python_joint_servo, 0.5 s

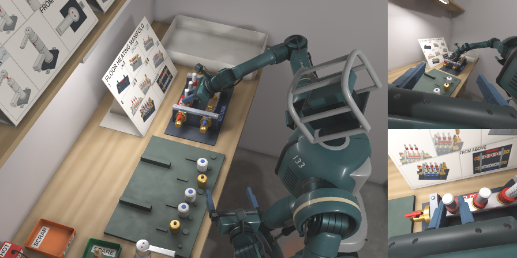R joints 84 91 -95 122 -136 52 62, 471 -436 907, 70 -16 -70, -23 -97 0, 26. L joints 12 38 22 137 -64 72 -31, 321 160 1113, 23 -97 -7, -97 -22 -12, 110. Torso joints 333. Base. Camera 431 953 2241, 0 -68 -74, -100 -5 4
right.servo_j([1.469, 1.590, -1.666, 2.130, -2.367, 0.905, 1.078])
right.gripper.move(0.026)
left.servo_j([0.206, 0.669, 0.375, 2.394, -1.109, 1.264, -0.549])
left.gripper.move(0.110)
torso.move(0.333)
base.move(0.000, 0.000, 0.000)

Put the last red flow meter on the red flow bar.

right.servo_j([1.459, 1.585, -1.672, 2.127, -2.384, 0.896, 1.092])
right.gripper.move(0.000)
